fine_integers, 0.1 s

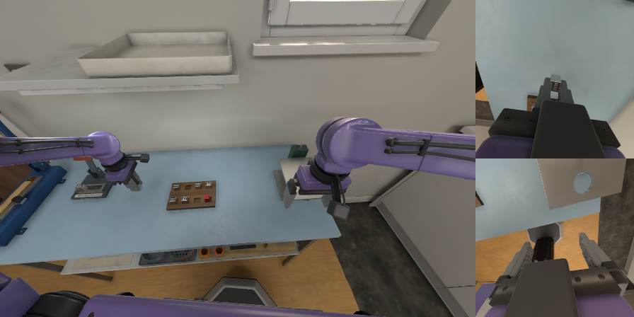R 341 -164 228, 0 0 -100, 8 -100 0, 94. L 448 421 87, 0 -1 -100, 99 13 0, 19. Base. Camera 129 5 612, 68 4 -74, 6 -100 0
34120,-16423,22770,-31376,-1296,39,9400,44763,42123,8664,20675,23544,-114,1877,0,0,0

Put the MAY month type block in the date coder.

34116,-16452,22760,-31386,-1297,41,9400,45106,49947,8610,20716,23608,-17,0,0,-1,-2
